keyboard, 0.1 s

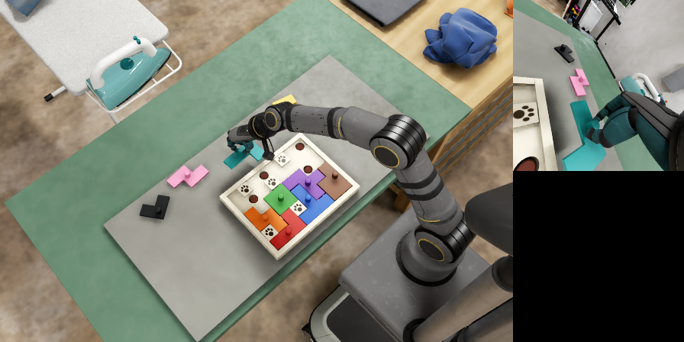R -80 1235 709, -1 100 0, -96 -1 28, 4, tips 13 27 104, 13 50 105, 6 37 53. Base. Camera 1323, -3 89 46, 100 3 0

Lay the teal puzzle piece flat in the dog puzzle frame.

> d13 f1 s10 x4
